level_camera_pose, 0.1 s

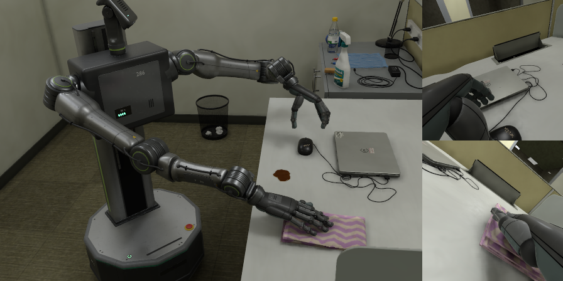R 197 923 1042, 26 96 -7, 93 -27 -24, 32, tips 66 123 89, 31 167 120, 5 180 124, -20 167 122, -43 137 112. L 329 776 1472, -4 93 -38, -97 5 23, 90, tips 18 -2 148, 25 -110 149, 5 -109 149, -15 -111 145, -32 -108 129. Camera 1639, -3 49 87, 100 6 0
R549731511526596493593473476032t500500500i500500500m500500500r500500500l500500500 L582694618496593462403505523090t500500500i500500500m500500500r500500500l500500500

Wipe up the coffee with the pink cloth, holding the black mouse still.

R549731511525597494593474476031m500499501r500499501l500501499 L582698618496593463403505523090l499496498
